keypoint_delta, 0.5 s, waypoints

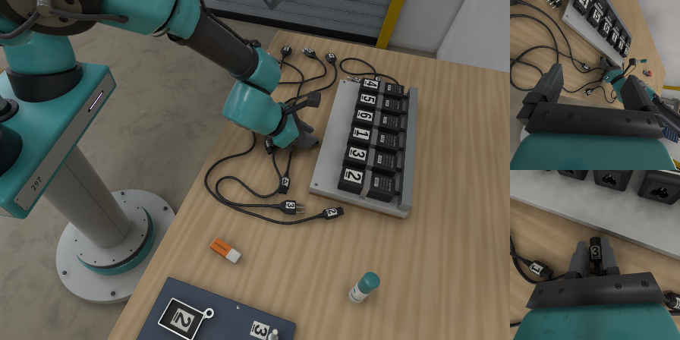R 126 555 503, 76 64 15, 19 0 -98, 22. L 44 344 746, 64 60 -48, -9 -56 -82, 94. Camera 580, 0 81 59, 100 0 0

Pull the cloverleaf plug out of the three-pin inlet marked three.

R500500500498500513503500486
